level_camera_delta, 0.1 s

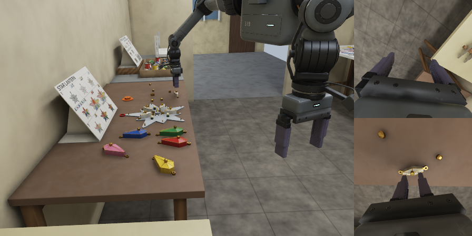R -25 470 1670, 0 100 0, -23 0 97, 29. L 271 301 522, 0 100 0, -93 0 -36, 94. Base. Camera 545, -1 39 92, 100 4 0

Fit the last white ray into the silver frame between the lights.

R500501499 B500500500
